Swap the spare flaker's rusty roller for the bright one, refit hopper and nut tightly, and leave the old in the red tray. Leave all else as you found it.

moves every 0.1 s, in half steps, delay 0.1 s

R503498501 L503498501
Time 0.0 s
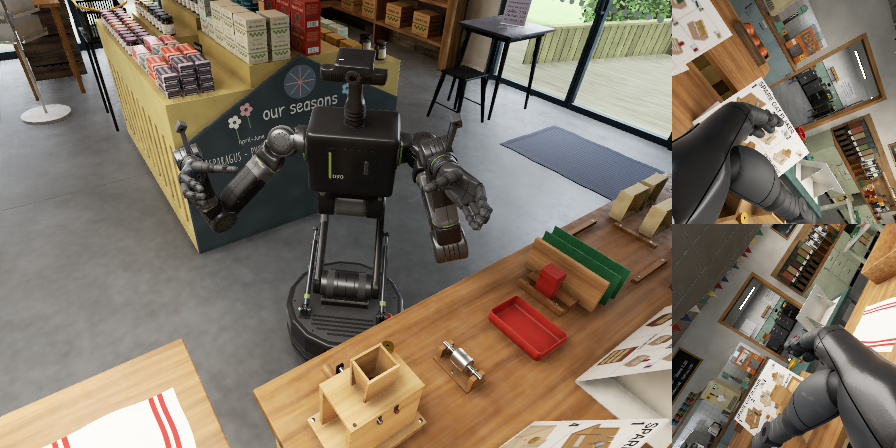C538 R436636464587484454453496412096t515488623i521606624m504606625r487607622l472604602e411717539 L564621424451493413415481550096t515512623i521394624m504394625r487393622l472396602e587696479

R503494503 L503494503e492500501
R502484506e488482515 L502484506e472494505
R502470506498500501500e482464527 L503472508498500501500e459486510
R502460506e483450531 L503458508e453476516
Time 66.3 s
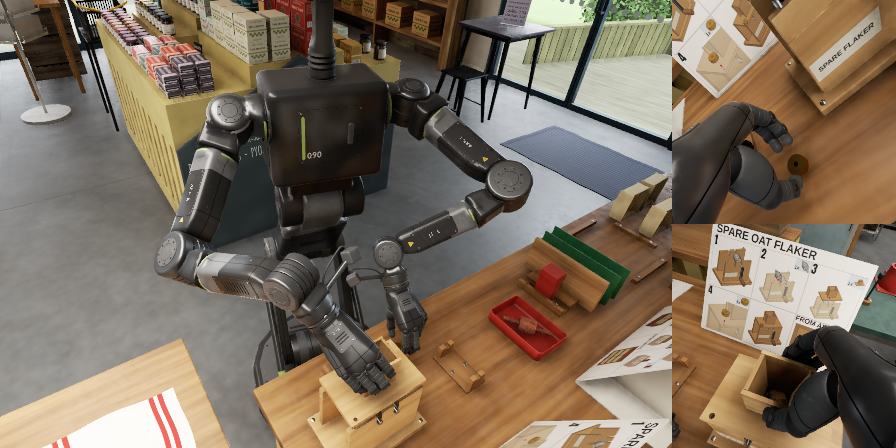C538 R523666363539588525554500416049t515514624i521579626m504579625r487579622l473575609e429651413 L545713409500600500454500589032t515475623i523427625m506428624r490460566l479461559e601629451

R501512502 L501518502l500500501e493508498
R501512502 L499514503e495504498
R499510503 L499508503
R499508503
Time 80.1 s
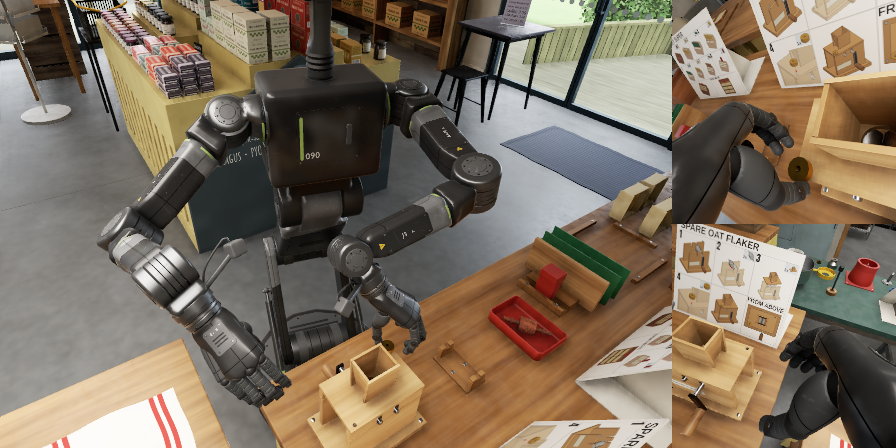C538 R479654353538589525554500416067t514505624i521588626m504588626r487588622l472590609e403642419 L537681386503600498405504530034t515479625i524430625m506431625r490459566l479460559e575617434

L455500486t500498500
L477498457t503501500
L473498448t503502501i501507500
L484498467499502504500i501509499
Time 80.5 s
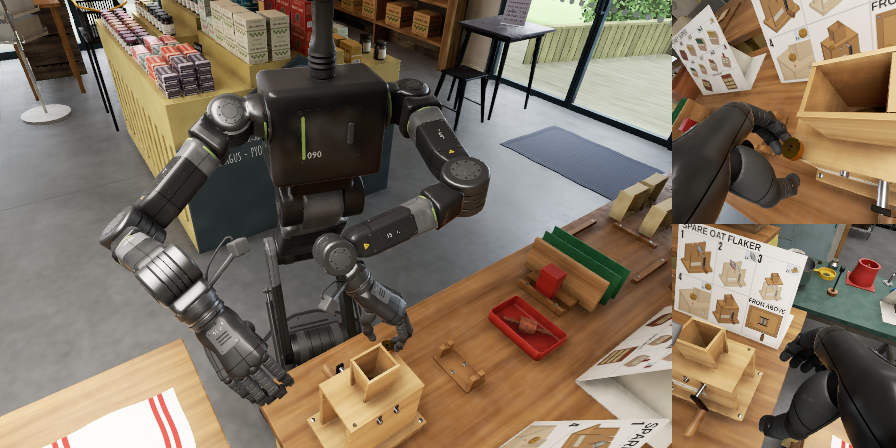C538 R480654353538589525554500416067t514505624i521588626m504588626r487588622l472590609e403642418 L530681385504600499404504529033t513475624i523423626m506430625r490459566l479460559e569618433

L517498500501504508500i500506500e527494505
L537496521501502508500i500501500m500511498e552488509
L530496519i500499500m500510498
Li500498500m500505499
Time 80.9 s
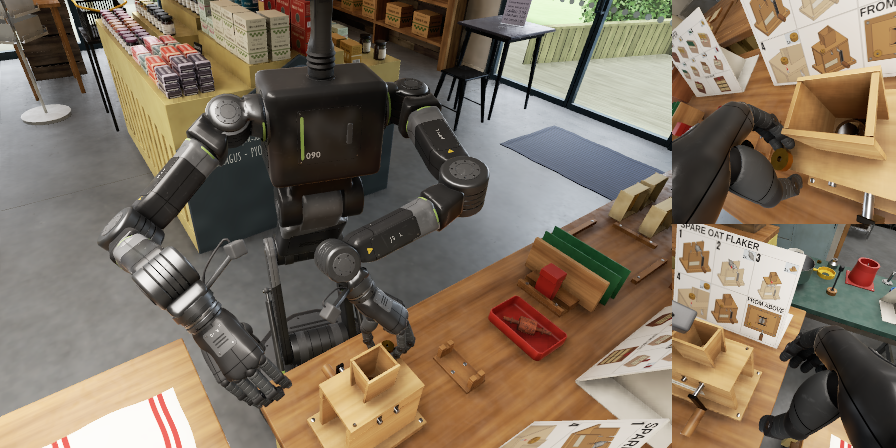C538 R479655353538589525554500416067t514505624i521588626m504588626r487588622l472590609e403641419 L531681382501600499405501530031t515476624i524432626m507429625r490459566l479460559e571617433

L503498503m500499500
Lm500497501
L503498501
L512498498501500496500
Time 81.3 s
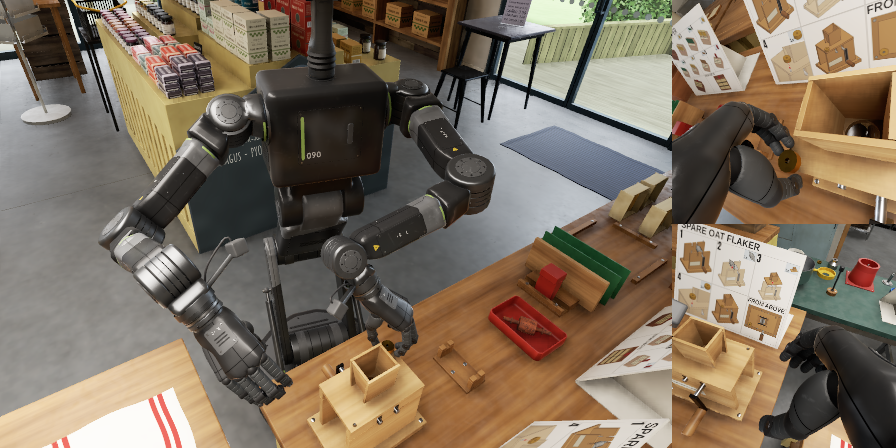C538 R479654353538589525554500416067t514505624i521588626m504588626r487588622l472590609e403642419 L532681383500600499405500530030t515476625i524430626m506431625r490459566l479460559e572616433

L525498498500502494500
L535498509
L536500524
L494500538t499492499
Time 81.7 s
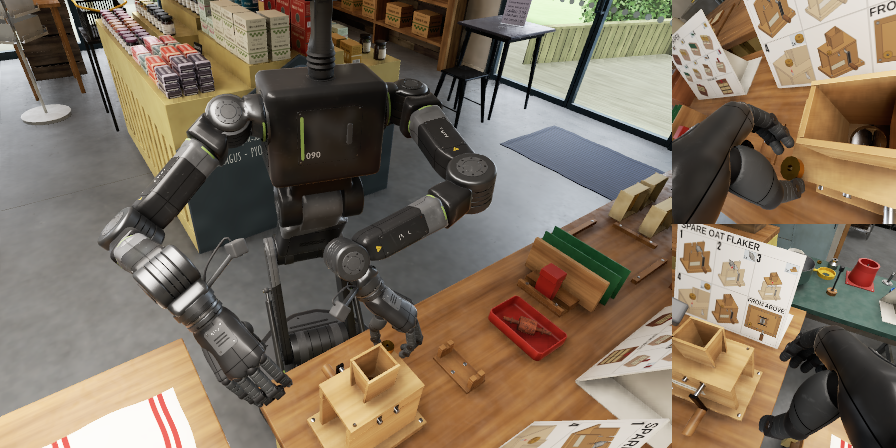C538 R479654353538589525554500416067t514505624i521588626m504588626r487588622l472590609e403642419 L536681383502600499405503531039t516484625i524430626m507430625r490459566l479460559e576616435

L447500537t499489499
L439498508t500494499
L467498471t500499500
L477498451500500500500t500502500i500506499
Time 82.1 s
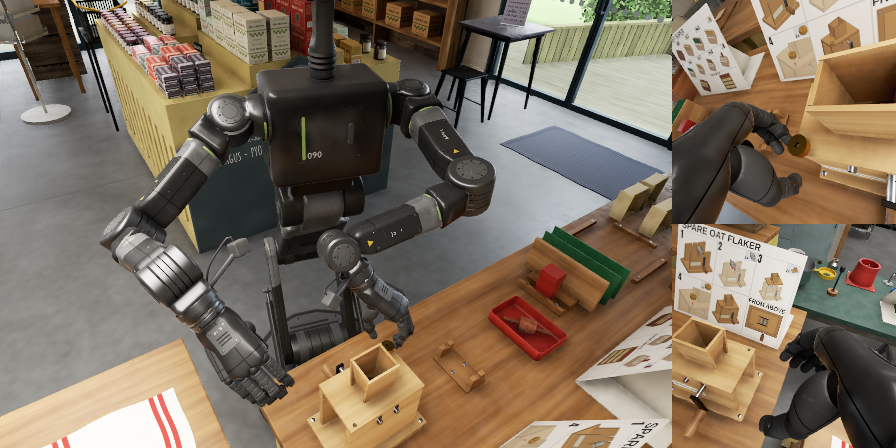C538 R480654353538589525554500416067t514505624i521588626m504588626r487588622l472590609e403642418 L531681388503600499405503530032t515474624i524425626m507430625r490459566l479460559e571618433

L477498451i500510498e456514494
L516498461i499508499e496508501
L564498476i500502500m500510498e541492507
L563498506i500499500m500507498e555488511
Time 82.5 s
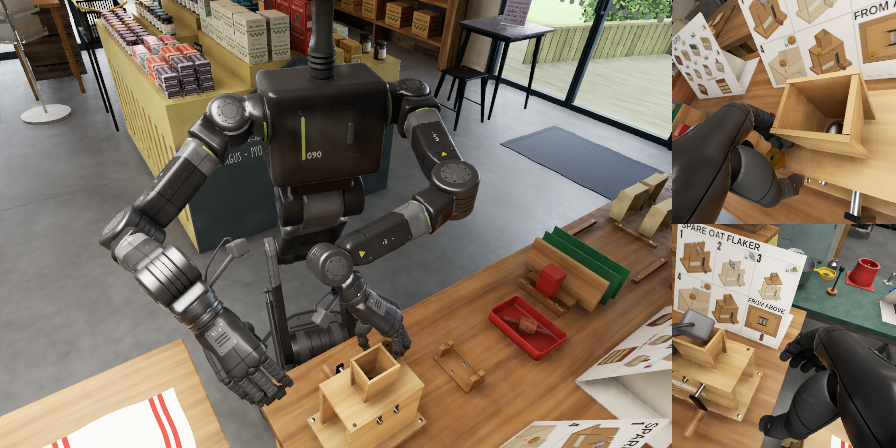C538 R479655353538589525554500416067t514505624i521588626m504588626r487588622l472590609e403642419 L530681378504600500405504530031t515476624i523433625m507428626r490459566l479460559e568618433

L527496535i500498500m500501499e537494508
L516498547i500498500m500499500
L523498547t493498500
L491498548t489493499
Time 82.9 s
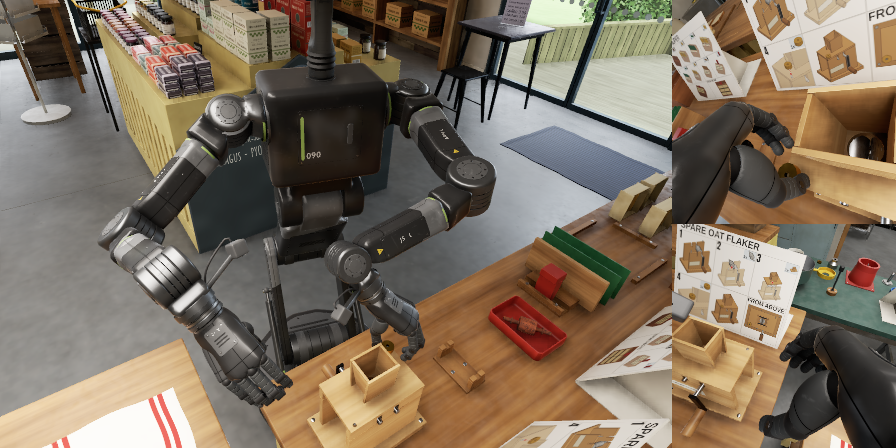C538 R479655353538589525554500416067t514505625i521588626m504588626r487588622l472590609e403642419 L536681381503600499405503531036t523482625i524431625m507431625r490459566l479460559e574617434

L448498539t491487498e462496488
L441500508t497493499
L468498469t501499500
L478498448t503502500e457510492
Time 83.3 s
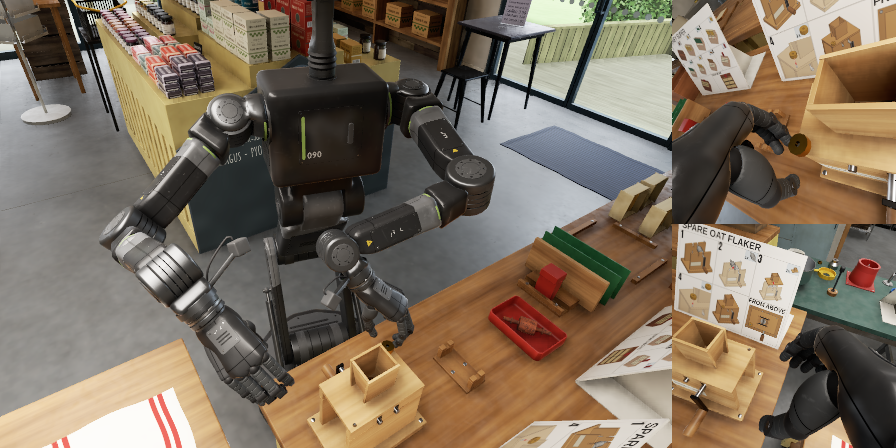C538 R480654353538589525554500416067t514505624i521588626m504588626r487588622l472590609e403642418 L531681387504600499405504529032t512474624i523424626m506430625r490459566l479460559e569617433

L477498451i501509499e458520495
L516498461t502501500i500508499e496510501
L562498476i500502500m500510498e541490507
L561498506i500499500e552486509
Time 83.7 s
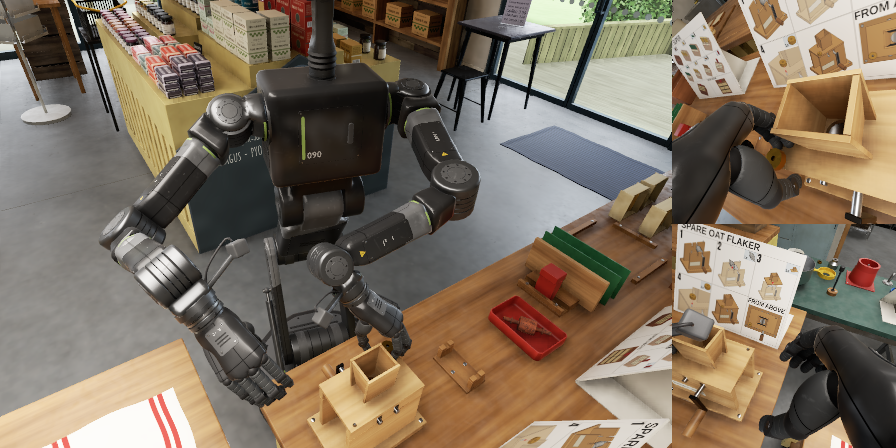C538 R479655353538589525554500416067t514505624i521588626m504588626r487588622l472590609e403642419 L531681378504600500405504530031t515476624i524432625m506428626r490459566l479460559e568618433

L527498535m500501500
L516496547t498499500
L523500547t492498500
L489498548t489494499m500499500
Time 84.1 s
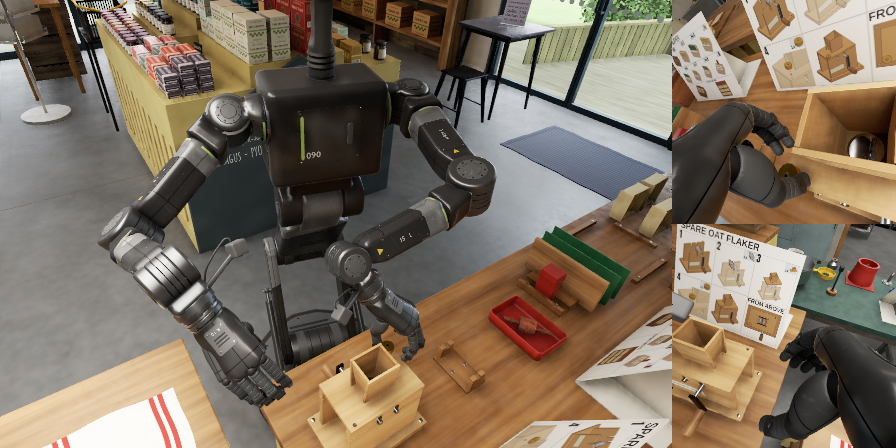C538 R479655353538589525554500416067t514505624i521588626m504588626r487588622l472590609e403641419 L536681382503600499405503531039t524484625i524431625m506431625r490459566l479460559e576618435

L449498541t489488498e462498488
L443498507t497494499e445492483
L470498468t501499500
L478498448t503501501e457508492
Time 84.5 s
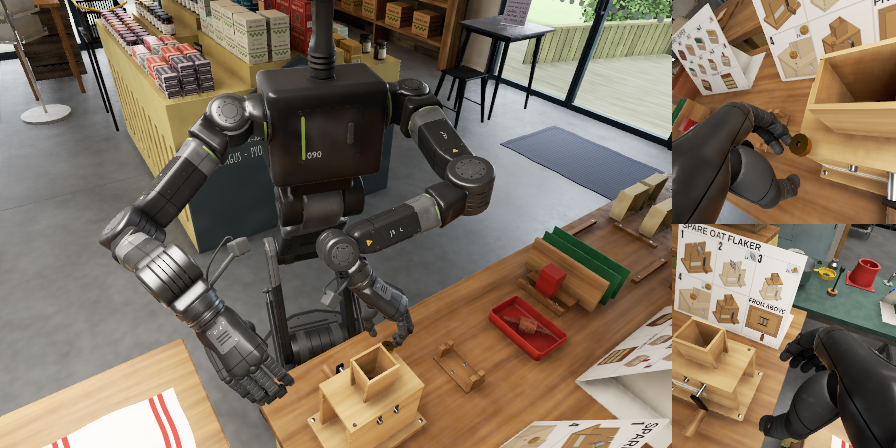C538 R480654353538589525554500416067t514505624i521588626m504588626r487588622l472590609e403642419 L531681388504600499405504530032t512475624i524426626m506430625r490459566l479460559e571617433

L476500449i500509499e458522495
L515500459i500508499e496510501
L561498475i500502500m501510498e538488506
L561496506
